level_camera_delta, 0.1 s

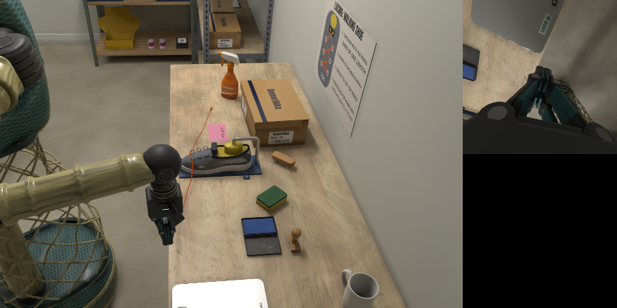R -134 814 674, -2 100 0, -97 -2 -25, 0. Base. Camera 1032, 2 63 77, 100 -4 0

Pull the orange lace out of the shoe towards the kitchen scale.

R527544521501490499500 B500500500
